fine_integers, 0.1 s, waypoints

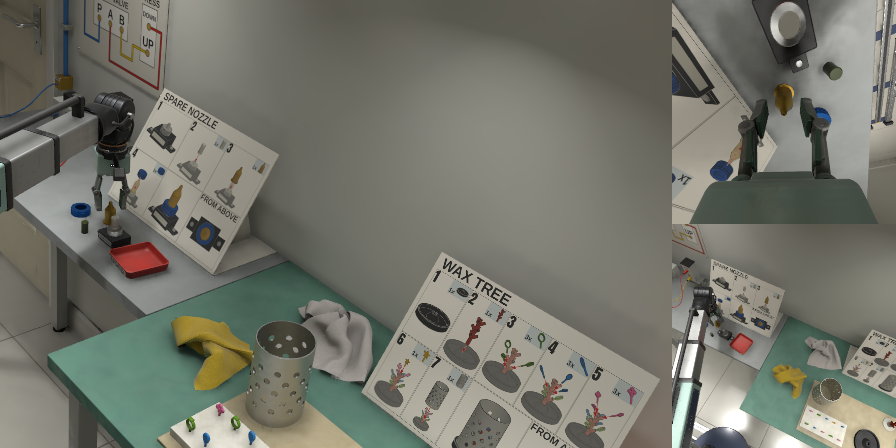R 685 308 52, 0 0 -100, -94 35 0, 42. Camera -167 -1031 922, 69 55 -47, 68 -71 17
68473,30826,5230,17945,-25778,20,4208

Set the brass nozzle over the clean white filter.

68521,30830,2903,17913,-25825,9,4211
